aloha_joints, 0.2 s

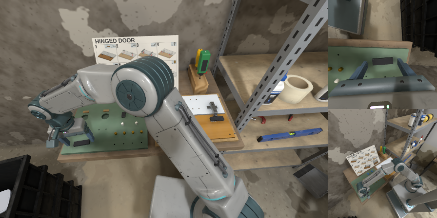R joints -54 41 28 85 -21 60 67, 235 551 26, 0 0 -100, -35 94 0, 86. Torso joints 444. Base. Camera -1 162 587, 63 10 -77, 16 -99 0
[-0.942, 0.717, 0.497, 1.476, -0.369, 1.047, 1.166, 0.78, 0.444, 0.000, 0.000, 0.000]

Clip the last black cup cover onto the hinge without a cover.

[-0.945, 0.730, 0.490, 1.487, -0.375, 1.022, 1.171, 0.78, 0.444, 0.000, 0.000, 0.000]
